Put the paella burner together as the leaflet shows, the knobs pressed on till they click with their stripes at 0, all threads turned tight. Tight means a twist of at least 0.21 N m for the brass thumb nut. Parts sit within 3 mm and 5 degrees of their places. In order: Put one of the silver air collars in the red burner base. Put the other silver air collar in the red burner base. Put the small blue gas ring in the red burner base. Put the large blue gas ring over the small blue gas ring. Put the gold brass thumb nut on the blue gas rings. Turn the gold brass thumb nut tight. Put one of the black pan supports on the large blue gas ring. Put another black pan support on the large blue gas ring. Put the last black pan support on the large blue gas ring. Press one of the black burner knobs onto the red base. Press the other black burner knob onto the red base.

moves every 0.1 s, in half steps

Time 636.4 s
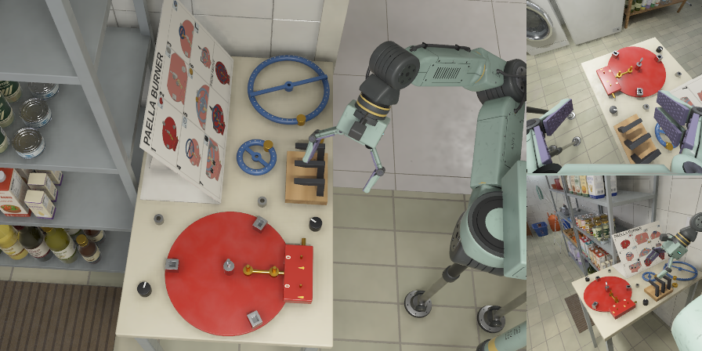C564 R540769385464577447414495551120e635770441

R500500500500500500460
R488510492510498498460
R471524481526492496460
R449542466543486493460
R433556455557482490460
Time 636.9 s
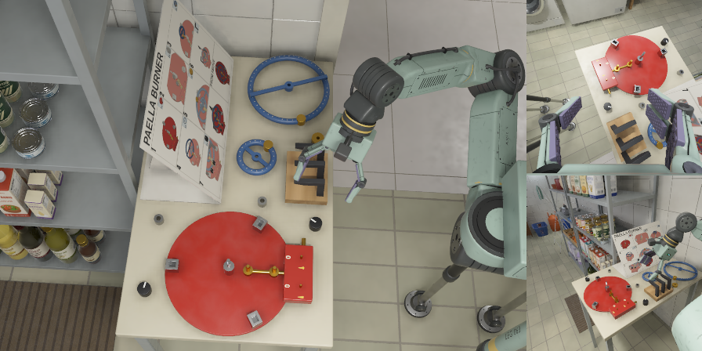C564 R532775380471587461410489543095e627761441

R424562450567478486460
R420566449569476483460e328406454
R420562449565476481460e309446443
R418564448564474478464e307452416
R425556451562476479500e323468401
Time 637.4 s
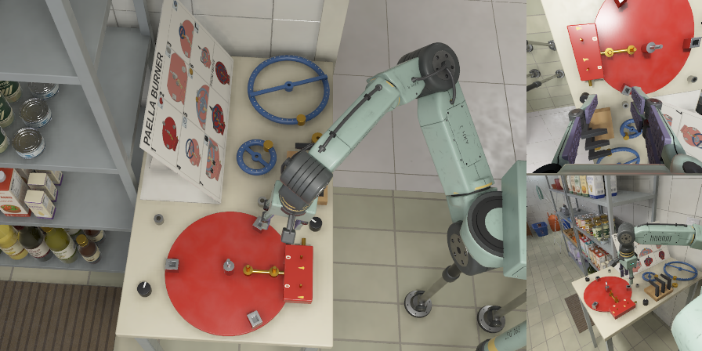C564 R512792367491599513402490514050e583740427

R433550455555478479500e342490397
R444542464545482483500e377500408
R460530476530488487500
R482514487516494494500
hold
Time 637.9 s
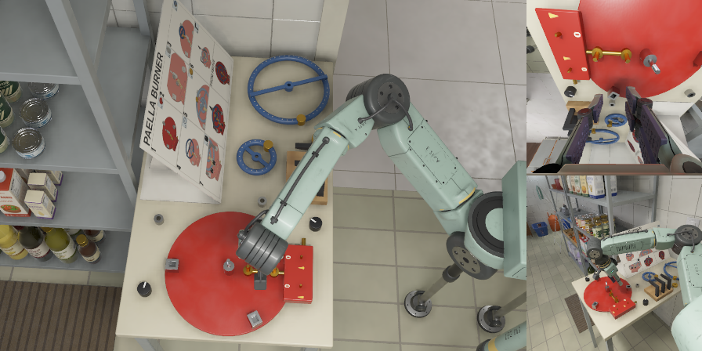C564 R502799361501592540400500501037e556739408

R498502499502500501500
hold
hold
R500508524
R503516552
R506524584498500499500
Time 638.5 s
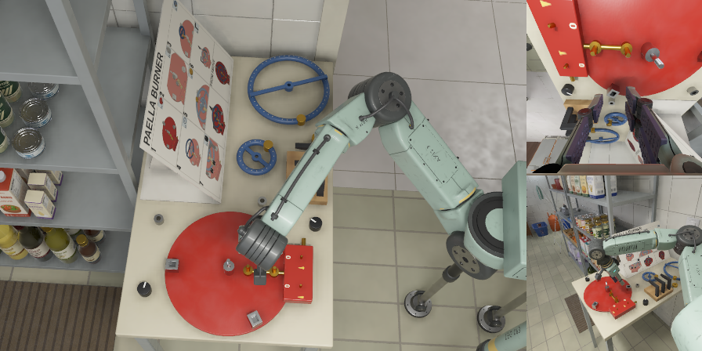C564 R502801366500591541400500501037e558740411

R509528598e555514558
R507528602e559512555
R508526589
R505520568
R504512541
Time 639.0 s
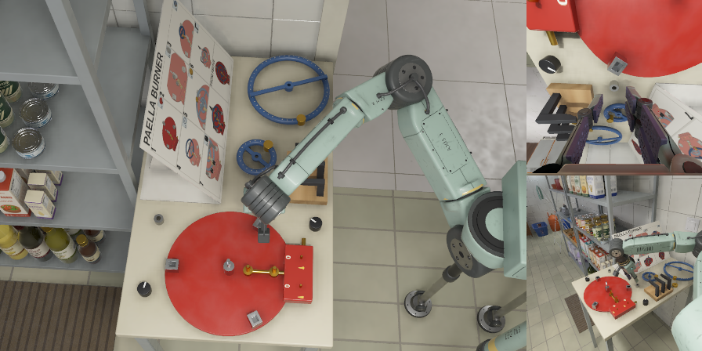C564 R504807388500592540400500501037e571744423

R503506519
hold
R499500502
hold
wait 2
R499518506
